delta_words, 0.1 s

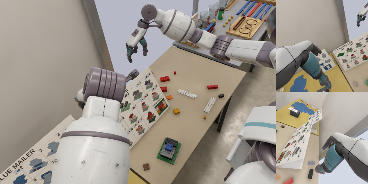R -94 738 946, 0 100 -2, -86 0 -51, 50, tips 21 10 154, 21 106 154, 9 54 93. L -194 547 409, -1 100 0, 77 0 -64, 119, tips 22 14 152, 30 -130 154, 6 -130 154. Base. Camera 1052, -9 74 67, 99 12 0

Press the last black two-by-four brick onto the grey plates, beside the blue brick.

R left 15 down 42 away 40 ccw 6 tipleft 1i500500500m500500500 L right 0 tipaway 0 B500500500
